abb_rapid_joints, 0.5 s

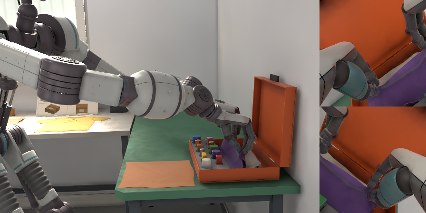R joints 100 16 -96 72 45 -33 45, 900 155 85, 21 15 -97, 79 56 25, 0, tips 23 52 152, 30 72 153, 5 64 154. L joints 59 43 -38 101 13 -69 55, 832 310 88, 25 6 -97, -93 -25 -26, 0, tips 21 -46 155, 30 -63 155, 6 -60 154. Torso joints 468. Camera 1138 -1027 461, -41 89 -18, 91 42 -4
T_ROB_R: MoveAbsJ [100.5,15.6,-95.8,72.2,45.2,-32.5,45.0], vmax, fine, tool0;
T_ROB_R: g_MoveTo 0.0;
T_ROB_R: Set_thumb [22.8,52.1,151.6];
T_ROB_R: Set_index [30.0,72.0,153.0];
T_ROB_R: Set_middle [5.5,63.7,154.2];
T_ROB_L: MoveAbsJ [58.6,42.8,-38.4,100.7,12.9,-68.9,54.9], vmax, fine, tool0;
T_ROB_L: g_MoveTo 0.0;
T_ROB_L: Set_thumb [20.6,-45.6,154.5];
T_ROB_L: Set_index [29.5,-63.3,155.1];
T_ROB_L: Set_middle [6.2,-60.4,154.4];
Set_torso [468.1];

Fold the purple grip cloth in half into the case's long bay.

T_ROB_R: MoveAbsJ [98.2,12.4,-95.5,65.0,42.3,-27.0,44.9], vmax, fine, tool0;
T_ROB_R: Set_thumb [22.4,57.6,149.7];
T_ROB_R: Set_index [29.9,70.1,152.3];
T_ROB_R: Set_middle [5.8,60.8,152.8];
T_ROB_L: MoveAbsJ [58.4,41.5,-39.2,95.7,9.3,-63.1,55.6], vmax, fine, tool0;
T_ROB_L: Set_thumb [22.6,-63.5,149.1];
T_ROB_L: Set_index [28.9,-52.7,151.2];
T_ROB_L: Set_middle [6.0,-56.9,152.7];
